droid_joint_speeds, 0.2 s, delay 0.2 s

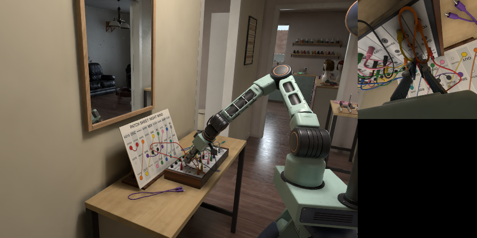R joints 90 54 66 128 -118 40 91, 469 -307 897, 48 -31 -82, 56 83 1, 11. Torso joints 361. Base. Camera 430 883 1450, 8 -96 -28, -100 -9 3

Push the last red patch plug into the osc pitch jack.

[-0.03, 0.08, -0.05, -0.01, -0.10, 0.04, 0.05, 1.00, 0.000, 0.000, 0.000, 0.00]
